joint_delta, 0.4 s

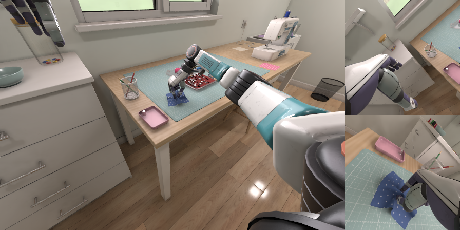R joints 73 50 -45 46 96 -90 -81, 614 -433 796, -1 -3 -100, 32 95 -3, 0, tips 16 38 120, 17 58 121, 7 33 72, -8 29 66, -17 31 58. L joints 128 16 -79 93 82 -99 76, 523 -50 1134, 0 0 -100, -100 0 0, 93, tips 15 10 122, 21 -103 119, 4 -105 123, -13 -106 119, -28 -102 98. Torso joints 266. Camera 149 -51 1179, 60 -46 -65, -61 -79 0

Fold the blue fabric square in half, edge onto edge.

R498499498498498502498501t500501501i500499499m500502510r499501508l500500508 L500499500499500500500500
